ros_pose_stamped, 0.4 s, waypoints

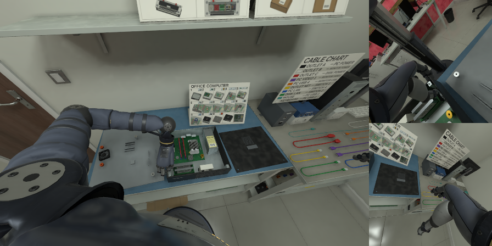R 410 -410 374, 0 0 -100, 100 0 0, 96, tips 15 -12 123, 21 106 124, 4 106 125, -13 107 122, -28 104 102. L 301 205 128, 1 -1 -100, 97 25 1, 30, tips 15 -24 125, 24 -69 125, 6 -69 125, -10 -40 67, -21 -39 60. Base. Camera 122 28 727, 60 24 -76, 37 -93 0
right_pose: {position: {x: 0.4098, y: -0.4096, z: 0.3741}, orientation: {x: -0.707, y: -0.707, z: 0.000, w: 0.000}}
right_gripper: {position: 0.0960}
right_thumb: {thumb_x: 0.0150, thumb_y: -0.0120, thumb_z: 0.1231}
right_index: {index_x: 0.0211, index_y: 0.1056, index_z: 0.1242}
right_middle: {middle_x: 0.0040, middle_y: 0.1063, middle_z: 0.1253}
right_ring: {ring_x: -0.0125, ring_y: 0.1067, ring_z: 0.1216}
right_little: {little_x: -0.0282, little_y: 0.1044, little_z: 0.1022}
left_pose: {position: {x: 0.3012, y: 0.2049, z: 0.1280}, orientation: {x: 0.614, y: 0.790, z: 0.000, w: 0.008}}
left_gripper: {position: 0.0298}
left_thumb: {thumb_x: 0.0151, thumb_y: -0.0243, thumb_z: 0.1246}
left_index: {index_x: 0.0235, index_y: -0.0691, index_z: 0.1254}
left_middle: {middle_x: 0.0062, middle_y: -0.0691, middle_z: 0.1254}
left_ring: {ring_x: -0.0098, ring_y: -0.0403, ring_z: 0.0666}
left_little: {little_x: -0.0208, little_y: -0.0387, little_z: 0.0597}
base: {forward: 0.0000, left: 0.0000, turn_left: 0.000}

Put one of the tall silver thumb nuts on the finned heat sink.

right_pose: {position: {x: 0.4092, y: -0.4096, z: 0.3737}, orientation: {x: -0.707, y: -0.707, z: 0.000, w: 0.000}}
left_pose: {position: {x: 0.2681, y: 0.2612, z: 0.0798}, orientation: {x: 0.693, y: 0.721, z: 0.000, w: -0.001}}
left_gripper: {position: 0.0299}
left_thumb: {thumb_x: 0.0152, thumb_y: -0.0242, thumb_z: 0.1246}
left_index: {index_x: 0.0235, index_y: -0.0693, index_z: 0.1255}
left_middle: {middle_x: 0.0062, middle_y: -0.0693, middle_z: 0.1254}
left_ring: {ring_x: -0.0099, ring_y: -0.0404, ring_z: 0.0667}
left_little: {little_x: -0.0206, little_y: -0.0396, little_z: 0.0587}
